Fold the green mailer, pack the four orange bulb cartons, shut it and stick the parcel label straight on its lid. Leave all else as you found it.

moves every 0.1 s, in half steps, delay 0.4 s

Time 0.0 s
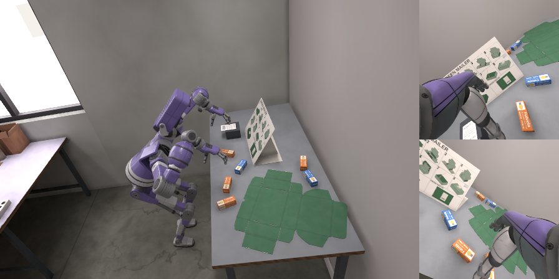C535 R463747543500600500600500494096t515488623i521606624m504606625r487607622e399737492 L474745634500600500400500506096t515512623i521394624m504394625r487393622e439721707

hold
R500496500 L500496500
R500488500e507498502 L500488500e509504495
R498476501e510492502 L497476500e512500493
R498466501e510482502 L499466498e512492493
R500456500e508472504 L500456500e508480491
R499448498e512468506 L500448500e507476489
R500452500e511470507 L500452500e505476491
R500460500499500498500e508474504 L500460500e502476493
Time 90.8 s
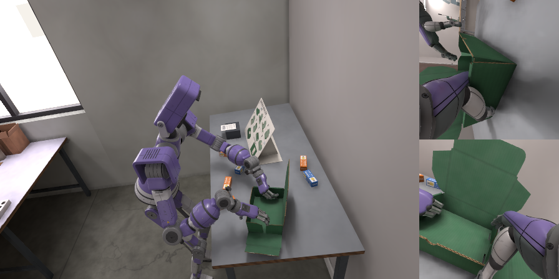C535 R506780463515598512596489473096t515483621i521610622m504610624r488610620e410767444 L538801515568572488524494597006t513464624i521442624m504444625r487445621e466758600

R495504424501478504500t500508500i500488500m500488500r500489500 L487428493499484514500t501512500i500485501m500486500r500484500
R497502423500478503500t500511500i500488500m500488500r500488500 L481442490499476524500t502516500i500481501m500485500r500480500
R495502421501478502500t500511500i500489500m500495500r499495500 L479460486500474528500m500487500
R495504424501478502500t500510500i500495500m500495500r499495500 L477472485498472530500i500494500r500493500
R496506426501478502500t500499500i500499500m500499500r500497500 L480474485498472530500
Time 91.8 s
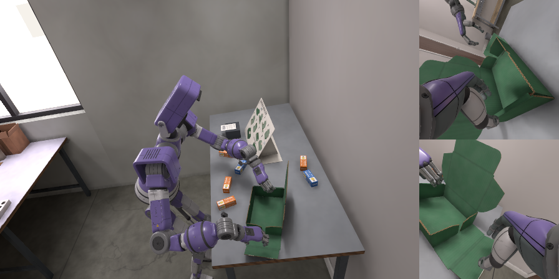C535 R503777427505599516599493511055t515510625i521581625m504580625r487580622e406749421 L532779513549587501498501600048t515484624i521421625m504421625r487421621e471757593

R510562481505500496500t500501500i501500500m500499500 L490514462491470528500
R506564498i500502500m500501500 L490514462491470528500e505500462
R503556507503500497500 L489520465492472525500e515488480
R502538509 L493548472495478519500e508492494
L496576485497486513500e491508495
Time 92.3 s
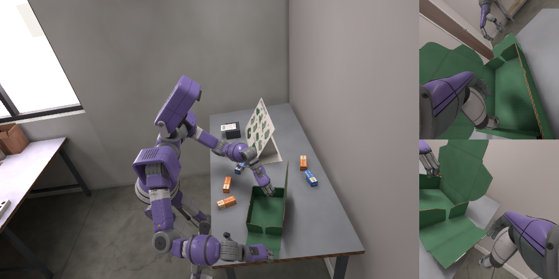C535 R506788413508598520598489514046t515516625i521576625m504577625r488579622e410750423 L528781504525597505472502596049t515485624i521421625m504421625r487421621e471759581

L498584494e479518496
L497576497498498501500e480518498
L499562498e483512498
L500552500
L500528500
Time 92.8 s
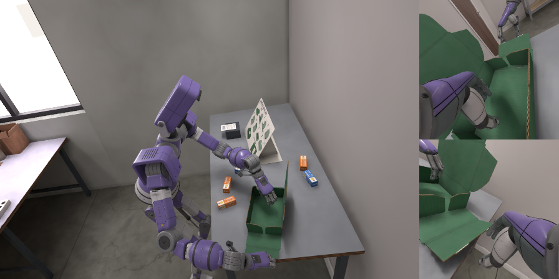C535 R507798414509597522598488514049t515515625i521579625m504579625r488579622e411753426 L525793498506600504453499589049t515485624i521421625m504421625r487421621e471759577

Lt500500501i500498501
hold
Lt501499501
hold
Li501496501
